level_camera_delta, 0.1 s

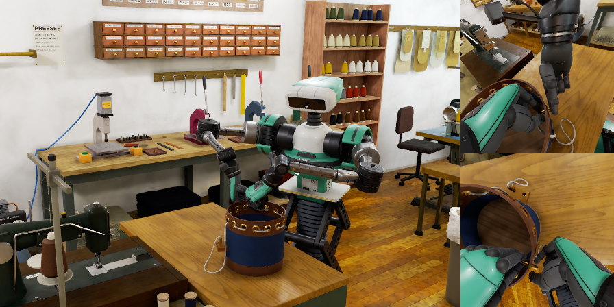R 108 672 1788, 86 45 -24, -47 88 -1, 9, tips 15 30 125, 15 64 125, 6 44 74, -10 40 66, -21 39 60. L 114 671 1752, 13 93 36, 98 -17 8, 0, tips 16 -38 124, 16 -57 126, 6 -45 63, -10 -43 56, -22 -42 50. Base. Camera 1708, 0 25 97, 100 -2 0

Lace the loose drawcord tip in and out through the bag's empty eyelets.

R500500500500500500499t500503500i500497500m500500500r500500500l500500500 L500500501500500500501t502490497i502511496m500500500r500500500l501501500 B500500500
